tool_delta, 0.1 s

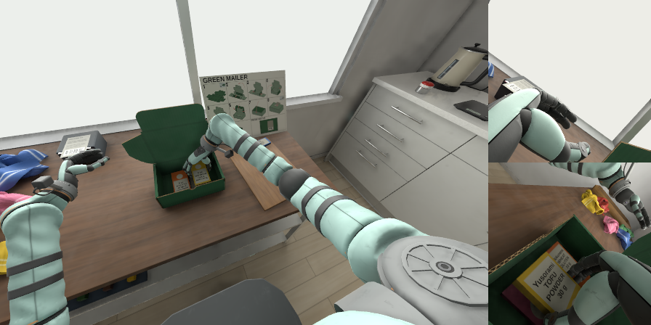R -134 497 380, 0 100 0, -92 0 -39, 52, tips 13 7 104, 18 72 105, 3 73 105. L -405 384 336, 57 14 81, 82 0 -57, 30, tips 13 -18 104, 17 -61 105, 3 -61 105. Base. Head -22 39. Camera 1314, 5 75 66, 100 -7 0

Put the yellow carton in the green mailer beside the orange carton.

R499500525500499501485t501518498i500489499m500494499 L500500500500500500499t500500500i500500499m500499500 B500500500
